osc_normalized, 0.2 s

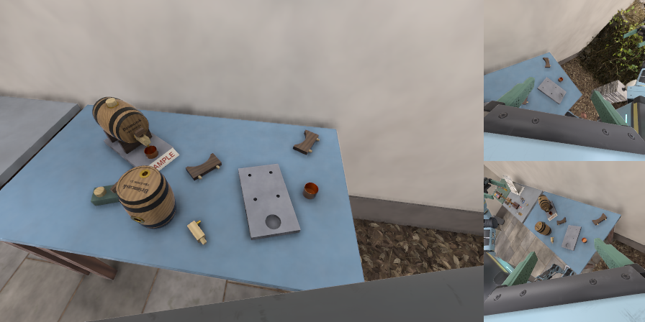R 355 -421 572, 45 58 -68, 53 -79 -32, 110. L 532 118 562, 14 -79 -59, -89 -37 28, 110. Base. Camera 169 -9 591, 63 -8 -77, -12 -99 0

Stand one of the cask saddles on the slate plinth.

[0.000, 0.000, 0.000, 0.000, 0.000, 0.000, -1.00, 0.000, 0.000, 0.000, 0.000, 0.000, 0.000, -1.00, 0.023, -0.178, -0.016]
